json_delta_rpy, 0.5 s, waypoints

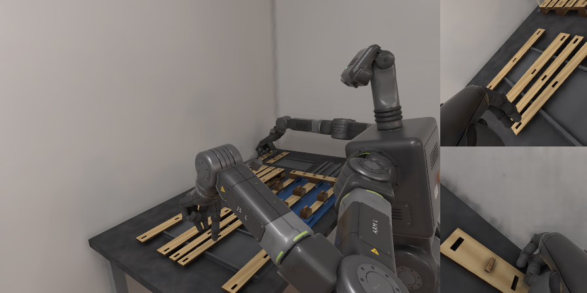R 729 -416 -3, 0 0 -100, 100 7 0, 27, tips 16 18 106, 16 76 108, 6 43 74, -10 40 66, -21 39 60. L 336 452 129, 0 0 -100, -96 29 0, 41, tips 15 -19 125, 24 -75 126, 6 -75 126, -10 -40 66, -21 -39 60. Base. Camera -112 874 502, 65 -71 -27, -75 -66 -8

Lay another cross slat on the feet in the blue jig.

{"right": {"position": {"x": -0.4, "y": -0.1, "z": -2.0}, "rotation": {"roll": 0.0, "pitch": 0.1, "yaw": 0.0}, "grip": 0.20, "thumb": {"thumb_x": 1.0, "thumb_y": 5.0, "thumb_z": 0.0}, "index": {"index_x": 1.0, "index_y": -4.7, "index_z": -0.2}, "middle": {"middle_x": 0.0, "middle_y": 0.0, "middle_z": 0.1}, "ring": {"ring_x": 0.1, "ring_y": -0.3, "ring_z": -0.8}, "little": {"little_x": 0.3, "little_y": -0.1, "little_z": 0.1}}, "left": {"position": {"x": 0.2, "y": 0.1, "z": -0.1}, "rotation": {"roll": 0.1, "pitch": -0.1, "yaw": 0.1}, "thumb": {"thumb_x": 0.1, "thumb_y": 0.2, "thumb_z": 0.0}, "index": {"index_x": -0.1, "index_y": -0.4, "index_z": 0.0}, "middle": {"middle_x": 0.0, "middle_y": -0.4, "middle_z": 0.0}, "ring": {"ring_x": -0.1, "ring_y": 0.0, "ring_z": -0.4}, "little": {"little_x": 0.2, "little_y": 0.1, "little_z": 0.0}}, "base": {"forward": -0.1, "left": 0.0, "turn_left": 0.0}}
